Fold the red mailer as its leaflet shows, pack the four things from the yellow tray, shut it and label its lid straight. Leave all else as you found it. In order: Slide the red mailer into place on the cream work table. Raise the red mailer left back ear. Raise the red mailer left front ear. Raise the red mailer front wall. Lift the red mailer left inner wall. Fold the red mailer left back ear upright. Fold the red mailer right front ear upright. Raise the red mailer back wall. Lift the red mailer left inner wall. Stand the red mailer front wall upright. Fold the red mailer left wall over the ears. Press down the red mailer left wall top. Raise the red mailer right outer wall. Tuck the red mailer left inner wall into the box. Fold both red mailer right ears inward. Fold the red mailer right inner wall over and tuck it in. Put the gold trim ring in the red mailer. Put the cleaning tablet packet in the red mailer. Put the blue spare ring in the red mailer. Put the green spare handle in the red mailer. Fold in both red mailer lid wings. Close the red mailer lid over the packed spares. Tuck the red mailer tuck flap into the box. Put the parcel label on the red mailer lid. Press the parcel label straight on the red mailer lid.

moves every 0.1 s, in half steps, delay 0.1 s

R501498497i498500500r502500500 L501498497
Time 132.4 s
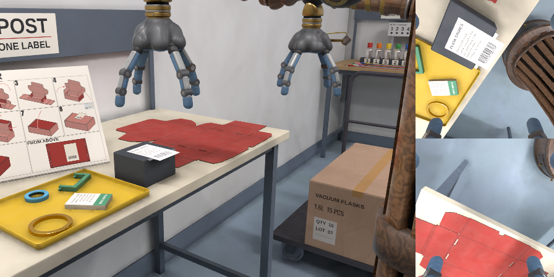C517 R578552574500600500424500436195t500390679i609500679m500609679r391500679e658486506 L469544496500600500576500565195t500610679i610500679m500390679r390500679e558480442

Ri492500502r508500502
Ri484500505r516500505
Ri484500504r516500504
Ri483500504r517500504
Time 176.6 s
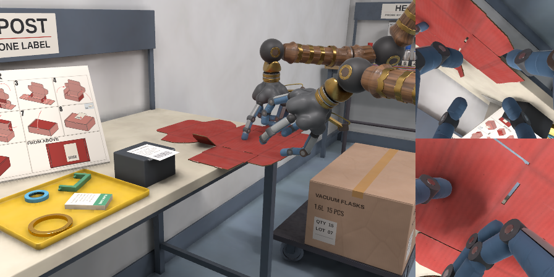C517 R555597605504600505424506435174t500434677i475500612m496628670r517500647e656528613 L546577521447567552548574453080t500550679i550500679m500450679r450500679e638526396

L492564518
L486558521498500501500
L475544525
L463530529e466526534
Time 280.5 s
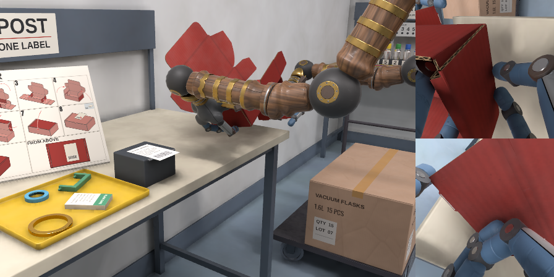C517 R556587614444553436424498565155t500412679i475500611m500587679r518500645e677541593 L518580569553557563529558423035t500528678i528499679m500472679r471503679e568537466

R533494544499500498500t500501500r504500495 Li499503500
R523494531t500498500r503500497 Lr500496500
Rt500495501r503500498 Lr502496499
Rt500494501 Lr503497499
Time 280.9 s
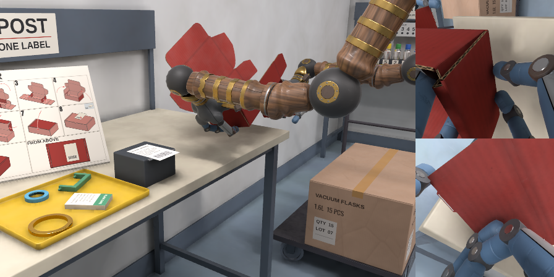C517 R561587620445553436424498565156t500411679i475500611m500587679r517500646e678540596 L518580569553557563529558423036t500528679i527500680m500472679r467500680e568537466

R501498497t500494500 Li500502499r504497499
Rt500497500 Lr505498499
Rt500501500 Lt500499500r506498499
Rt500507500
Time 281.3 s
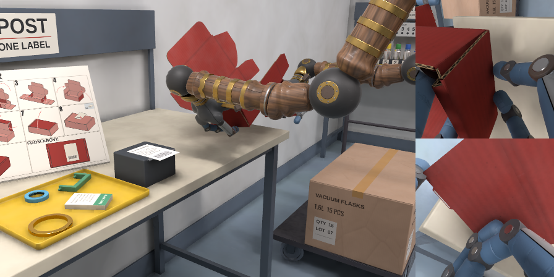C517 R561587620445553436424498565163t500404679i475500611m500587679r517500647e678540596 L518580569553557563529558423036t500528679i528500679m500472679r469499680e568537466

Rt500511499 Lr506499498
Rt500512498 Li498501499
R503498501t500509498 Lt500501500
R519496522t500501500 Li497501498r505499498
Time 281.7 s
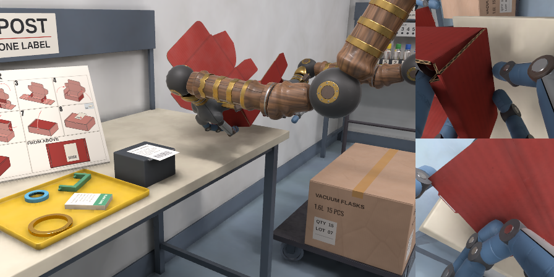C517 R561587620445553436424498565151t500416678i475500611m500587679r517500647e678540596 L518580569553557563529558423035t500527679i529501679m500472679r471499680e568537466

R540494549t500494502 L501498497r506499498
R555490568497500499500t500495502
R559488575t500494501 Lr506500498
R562484576499498498500t500499500 Li497500499
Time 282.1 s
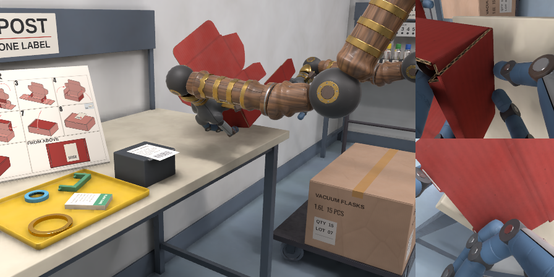C517 R570585631445553436424499565155t500413679i475500611m500587679r517500647e679539599 L518580569553557563529558423037t500528679i528501678m501472679r472499679e568537466

R565482574e517476552 L502498499t500499500m499500500r504500498
R564478572t500502500e521474550 L507502512498498508500
R564476572 L514508531493494517500i498499500
R565476569 L520510537491494521500r503500498
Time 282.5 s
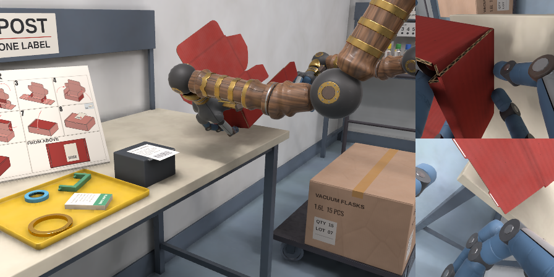C517 R583582648445553435423500564155t500412679i475500611m500587679r517500647e684535609 L519581571550560562527557423036t500528679i528501678m501472679r473500679e569538467

R566476571 L518512533489496522500m499501500
R566476571 L514514526486496521500
R561476567 L513518520488498520500t500499500
R540482544 L512520514488500520500m498501499r503499498
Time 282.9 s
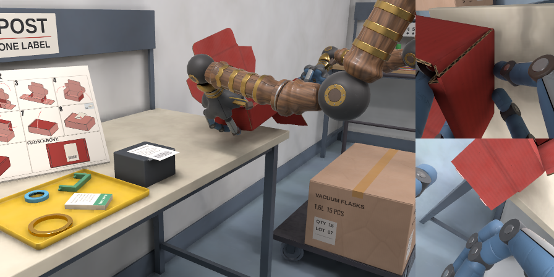C517 R598577664445553435423500564155t500413679i475500611m500587679r517500647e687529618 L522585578537573557520554418037t500528679i527500679m500472679r473501679e573539468

R515492515 L511520508486502521500
R501498497 L510520506486502521500r502499499
L510520506488502520500
L510520506487500518500r500499500
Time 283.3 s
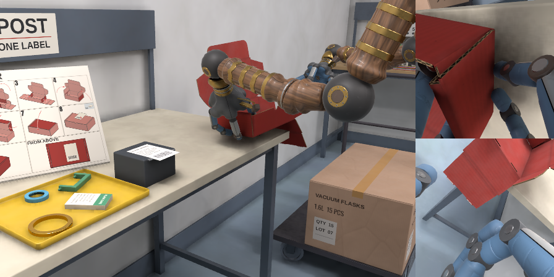C517 R601575668446553435423500564155t500413679i475500611m500587679r517500647e688526622 L524590580526584549511547413037t500528679i527500679m500472679r474500677e576540470

L507518505489500517500i500501499m499502499
L505514502488500516500t500499499i500501500r499499501
L505514502489500513500m499502499
L504512500493500508500r498500501
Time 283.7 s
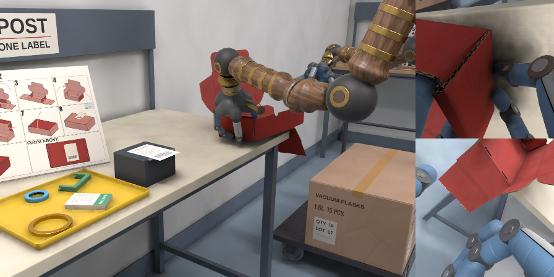C517 R602575668446553435423500564155t500413679i475500611m500587679r517500647e688526622 L525594581515590540505540408034t500526678i527500678m500472679r474500678e579541471

L502508499497500504500i500501500
Lt500504503
Lt500505503
Rt500494500m500507500 Lt500506503
Rt500494501m500506500 Lt500507504m500501500
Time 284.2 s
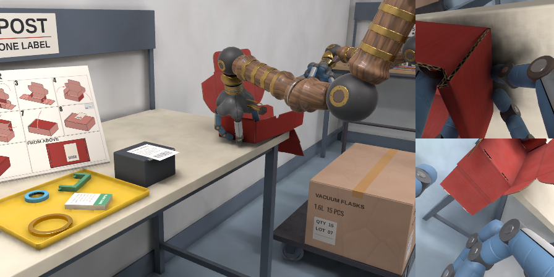C517 R602575668446553435423500564155t500413679i475500611m500587679r517500647e688526622 L525595581512592538504538407031t500523677i527500679m500472678r472500679e579541472

Rt500494501m500506500 Lt500508504i500501500
Rt500494500m500505500 Lt500509504
Rt500493500m500505500 Lm500501500
Rt500493499m500505500 Lt500510505
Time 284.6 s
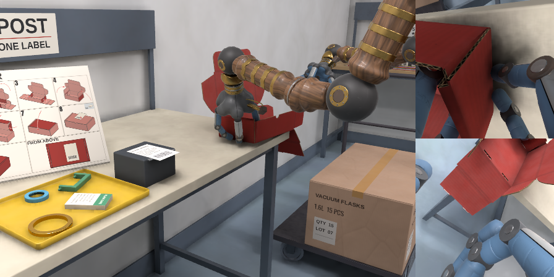C517 R602576668446553435423500564169t500405680i475500611m500594679r517500647e688526622 L525594581512592538504537407032t500524677i528500679m500473679r472500679e579541472

Rt500493499m500505500 Lt500511505
Rt500493499m500505500
Rt500494499m500505500 Lt500512505
Rt500494499m500504500
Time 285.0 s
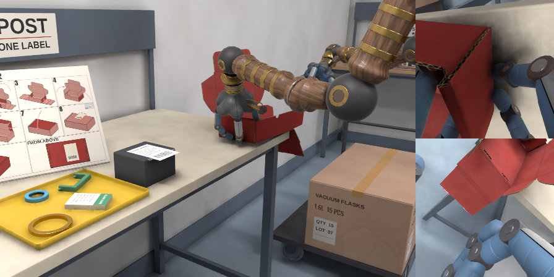C517 R602576668446553435423500564186t500396679i475500611m500601679r517500647e688526622 L525594582512592538504538407032t500525677i528500679m500473679r472500679e579541472

Lt500513505
Lt500514505
Lm499500500
Lt500514505
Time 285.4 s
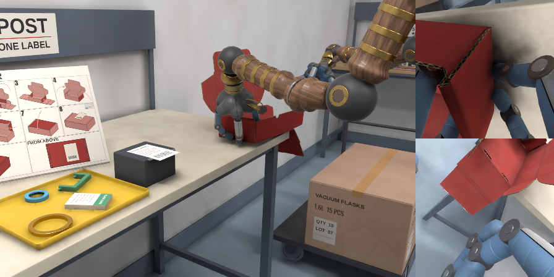C517 R602576668446553435423500564195t500390678i475500611m500605679r517500647e688526622 L525594582512592538504538407033t500525678i528500679m500473679r472500679e579541472

R489504483500502500500 L501506497494500501500t500515506
R477510467e499514482 L501506497486500503500
R470514457500504500500e498518476 L500504500481500506500t500515506
R468514458500504500500 L500504500479500507500i499500499m500499500
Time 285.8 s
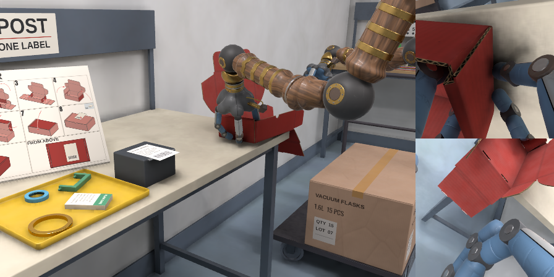C517 R599577665445553435424500565195t500390678i475500611m500605679r517500647e688528620 L525594582511594533503533406034t500527678i528500679m500473679r472500679e576540473

R467516456500504500500 L502502499481500506500
R469516455500504500500 L502502499481500506500
R470516457 L502502499478498505500t500509503
R468514458500504500500 L500500500478498505500t500506502
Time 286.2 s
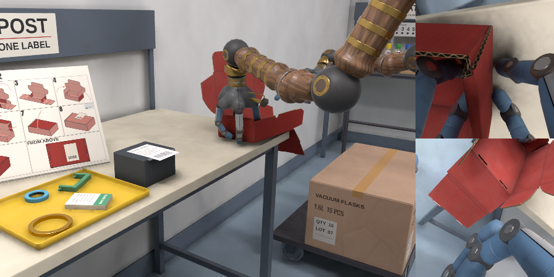C517 R592581656443553437426500567195t500390678i475500611m500605679r517500647e687533612 L525594582505598518502518402042t500534681i528500679m500472679r472500679e571537478

R468516458 L500498500481500506500t500502501
R470516457501504502500 L500498500481500506500t500496499
R481510469 L500496500487500505500t500491497
Lt500491496
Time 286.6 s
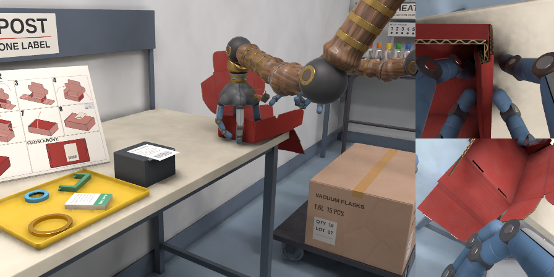C517 R585585648442553438428500569195t500390678i475500611m500605679r517500647e685537605 L524594582501600502502502400046t500538683i528500679m500472679r472500679e565533485

R501498497 Lt500493497
Li498500500
hold
hold
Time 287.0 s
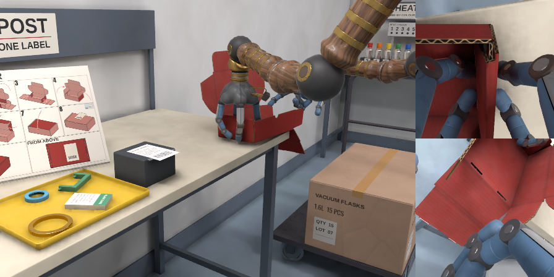C517 R584585647441553439428500569195t500390678i475500611m500605679r517500647e685537604 L524594583500600500502500400037t500528679i528500679m500472679r472500679e564532486

L500500496
L499500494
L500500496
Li499501500m500501500
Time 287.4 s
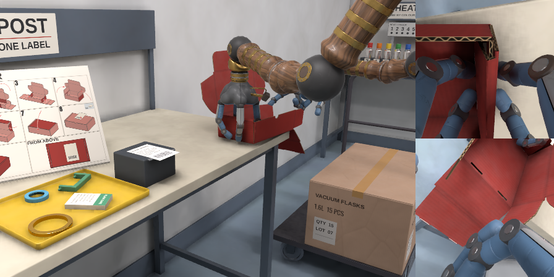C517 R584585647441553439428500569195t500390678i475500611m500605679r517500647e685537604 L524594582500600500502500400036t500528679i528500679m500472679r472500679e565532486

hold
hold
R472502470
R446506443 Li499501499
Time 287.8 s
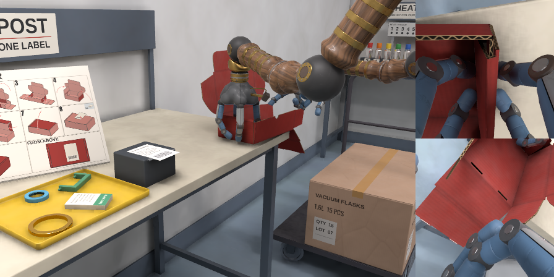C517 R584585647441553439428500569195t500390678i475500611m500605679r517500647e685537604 L524594582500600500502500400036t500528679i528500679m500472679r472500679e565532486

R436506432e483508482
R442502438
R451502447
R458502452
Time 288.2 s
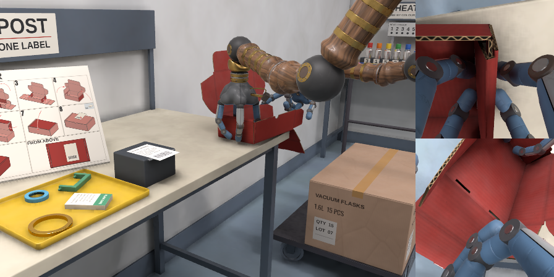C517 R571587634441553439428500569195t500390678i475500611m500605679r517500647e681539599 L524594582500600500502500400036t500528679i528500679m500472679r472500679e565532486

R463500457
R467500461
R479500475
hold
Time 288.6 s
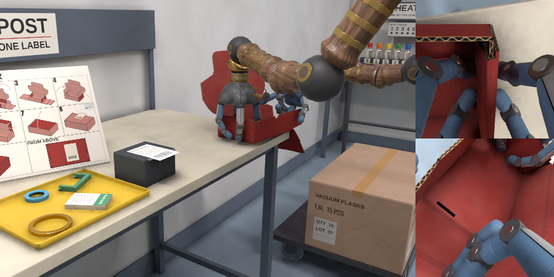C517 R562587625441553439428500569195t500390678i475500611m500605679r517500647e678540596 L524594582500600500502500400036t500528679i528500679m500472679r472500679e565532486

Rt500498500
Rt500494499
Rt500499500m500496500
Rt500510501m500494501
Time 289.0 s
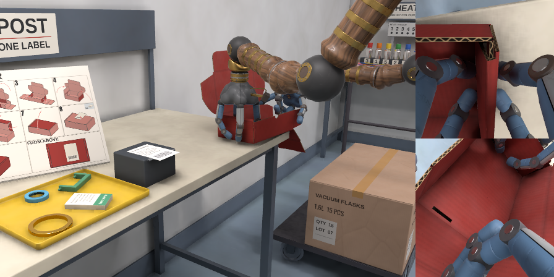C517 R562587625441553439428500569195t500387678i475500611m500605679r517500647e678541595 L524594582500600500502500400036t500528679i527500679m500472679r472500679e565532486

Rt500510501m500494501
Rm500494500
Rm500495500
Rm500495500
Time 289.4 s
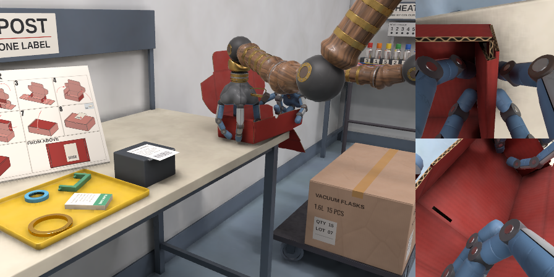C517 R562587625441553439428500569183t500395679i475500611m500598680r517500647e678541595 L524594582500600500502500400036t500528679i528500679m500472679r472500679e565532486

Rm500495500
Rm500495500
Rm500495500
Rm500496499
hold
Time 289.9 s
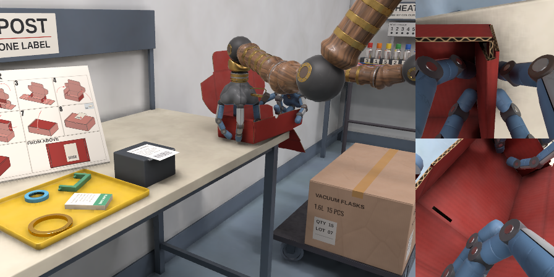C517 R562587625441553439428500569176t500395678i475500611m500591680r517500647e678541595 L524594582500600500502500400036t500528679i528500679m500472679r472500679e565532486

Rm500496499 Li500500501
Rm500494499
Rt500502500m500494500
Rt500504500m499495500
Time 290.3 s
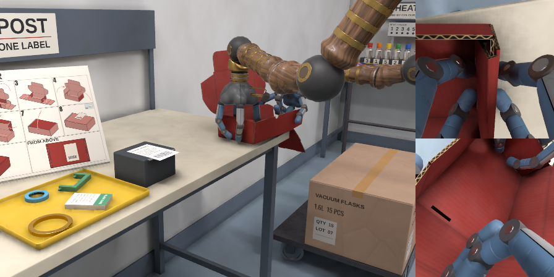C517 R562587625441553439428500569172t500395678i475500611m500587678r517500647e678541595 L524594582500600500502500400036t500528679i528500679m500472679r472500679e565532486

Rt500505500m499497501 Li499500499
Rt500516500m499498502
Rt500519501m499499503
Rt500521500m500498503
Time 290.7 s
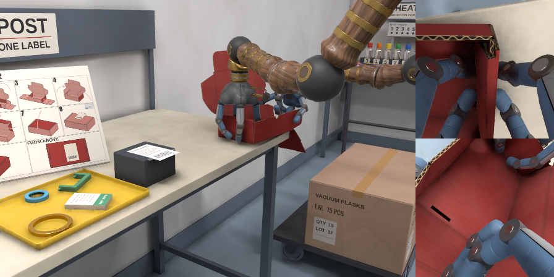C517 R562587625441553439428500569164t500405678i475500611m500589679r517500647e678541595 L524594582500600500502500400036t500528679i528500679m500472679r472500679e565532486

Rt500521499m500494502
Rt500516500m500490501 Li500501500
Rt500507502m500491501
Li500502500
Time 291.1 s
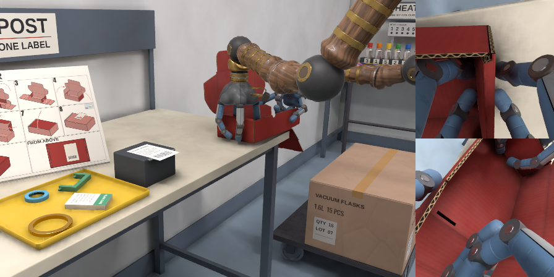C517 R562588624441553439428500569152t500420678i475500611m500592680r517500647e678541595 L524594582500600500502500400036t500528679i527499679m500472679r472500679e565532486

hold
Li500502500
Li500503500
hold
Li501503500
hold
Lt500503500i504502500m500497500r497500500
L496500497500498500500t500509500i511502500m500491500r491500500
L493500499500494500500t500514500i518501500m500486500r486500500
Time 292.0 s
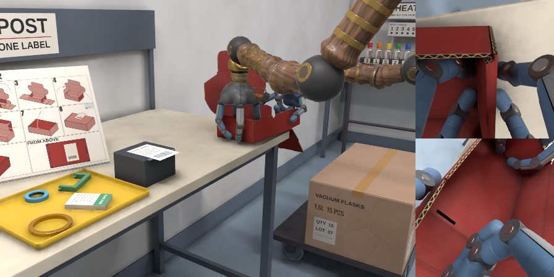C517 R562587625441553439428500569153t500418680i475500611m500591680r517500647e678540595 L524594582500600500502500400036t500528679i528501678m500472679r472500679e565532486

L495498498502496499500t500516500i524501500m500483500r483500500
L498498496503498496500t500516500i527501499m500483500r483500500
L501498497504500495500i522500499m500486500
L501498497507500496500m499489500
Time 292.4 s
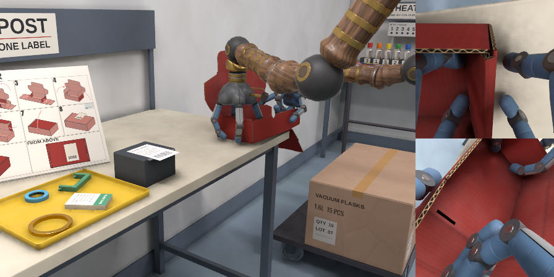C517 R562587625441553439428500569153t500418680i475500611m500591680r517500647e678541595 L523594583501600501505501400072t500547679i551501678m501455679r455500679e564532486

L501498497509500495500i506499500m499493500
L502498499508500493500i500500501
L502496499506500494500i497500501
L502496499506500494500i495500501m499500500
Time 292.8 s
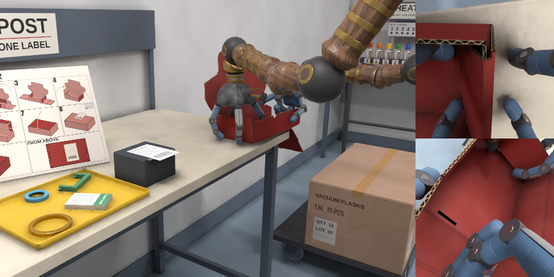C517 R562587624441553439428500569155t500417680i475500611m500592680r517500647e678540595 L524594583505600506505506400088t500552679i563500678m500444679r448500679e565533484

L503494501508500493500i493500501m499501500
L504494500508500493500i492500501m499502500
L504494498508500493500m499503500
L502494499506500494500i494500500m500504500
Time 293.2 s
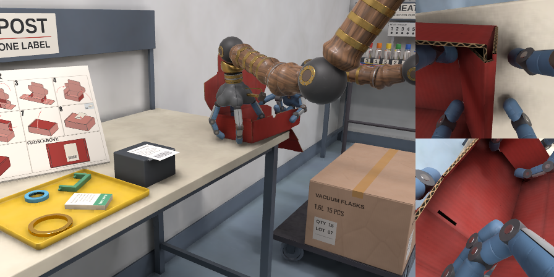C517 R562587625441553439428500569155t500418680i475500611m500592680r517500647e678541595 L524593584510599511506511401088t500552679i557500679m500444679r448500679e565533483

L500492500504500495500
L502490499505500497500i496500499
L501488497
L501486497
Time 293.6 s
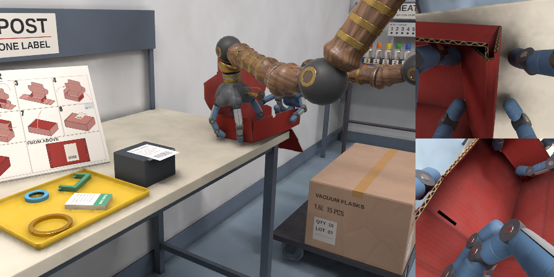C517 R562587625441553439428500569155t500418680i475500611m500592680r517500647e678541595 L525592584513598515506514401085t500552679i552500679m500447679r448500679e566534482

L501482497503500505500
L504476498504500511500e505506488
L504470495506500519500
L503468494508500527500
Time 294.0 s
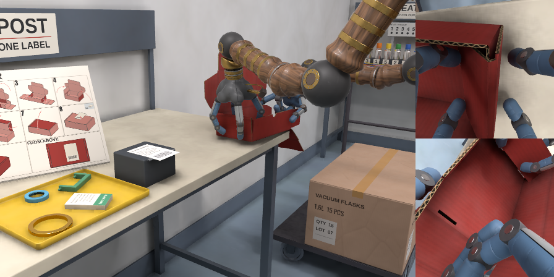C517 R562587625441553439428500569155t500418680i475500611m500592680r517500647e678541595 L525588584509598517506517402085t500552679i552499679m500448679r448500679e567535481

L504468491508498532500
L506466490507496535500i497502499
L506468490506496533500
L506472490507496530500i493504498
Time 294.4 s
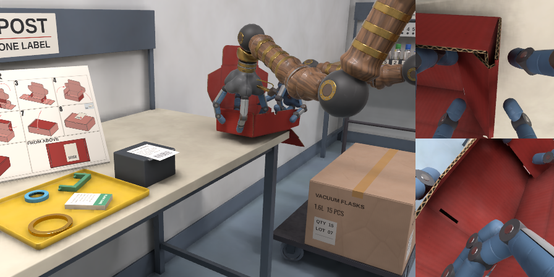C517 R562587624441553438428500569155t500418680i475500611m502592680r517500647e678541595 L525581583487596523503524403085t500552679i556498680m500448679r448500679e577540475

L504480491510498527500i491504497
L503488494509500520500i488504497
L501494493505500513500i486504496
Li485505496
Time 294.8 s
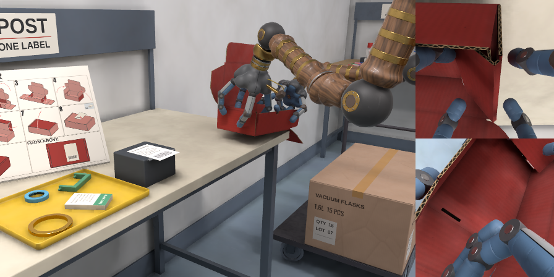C517 R562587624441553438427499569155t500417680i475500611m503592680r517500647e678541595 L525577583470591529500530405085t500552679i560498681m500448679r448500679e588544472

Li483505495
Li483506495
Li482506495
L500498496i482506494
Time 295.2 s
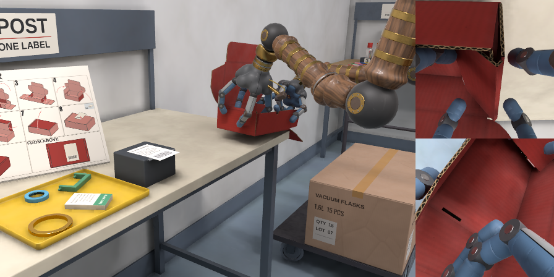C517 R561587624441553439428499569155t500417680i475500611m503592680r517500647e678541595 L525577582468590529500531405085t500552679i558498680m500448679r448500679e590545471

Li482506494
Li482506494
Li482505494
hold
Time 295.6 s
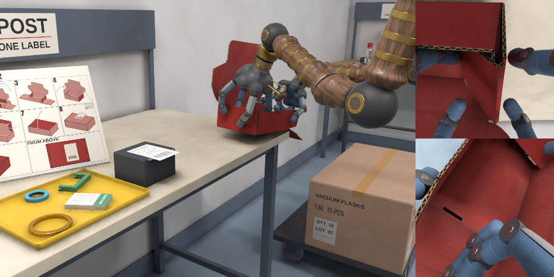C517 R561587624441553439428499569155t500417680i475500611m503592680r517500647e678541595 L526576583468590529500531405085t500552679i555500679m500448679r448500679e590545471

Li483505495
hold
Rt500488498m496497499 Li488503496
Rt500480496m495499498 Li489502497
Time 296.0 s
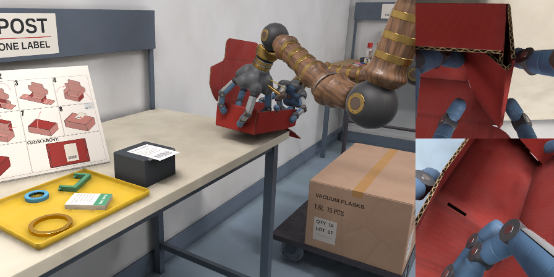C517 R561587624441553439428500569154t500418680i475500611m502592680r517500647e678541595 L525576582468590529500531405085t500552679i548502678m500448679r448500679e590545471

Rt500477495m494500498 Li491501497
Rt500496499m499498499 Li493500498r501500500
Rt500510502m502497500 Li496500499
Rt500514503m504497501 Li499500500
